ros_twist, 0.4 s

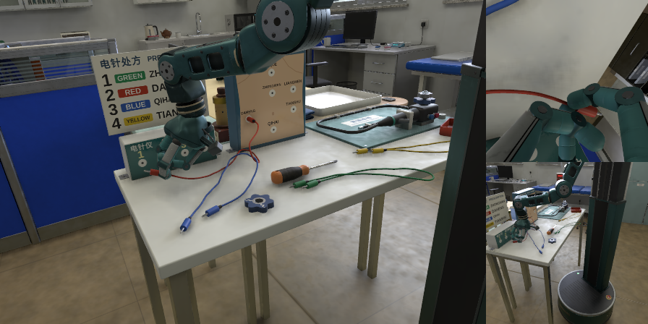R 479 -184 33, 49 19 -85, 79 31 52, 15, tips 0 29 104, 8 5 136, -8 4 136. Base. Camera 231 481 348, 11 -92 -39, -99 -8 -7

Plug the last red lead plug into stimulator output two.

twist: {linear: {x: -0.013, y: -0.007, z: 0.032}, angular: {x: -0.01, y: 0.00, z: -0.68}}
gripper: {position: 0.000}
thumb: {thumb_x: 0.000, thumb_y: 0.000, thumb_z: 0.000}
index: {index_x: 0.000, index_y: 0.000, index_z: 0.000}
middle: {middle_x: 0.000, middle_y: 0.000, middle_z: 0.000}
cmd_vel: {linear: {x: 0.000, y: 0.000}, angular: {z: 0.000}}
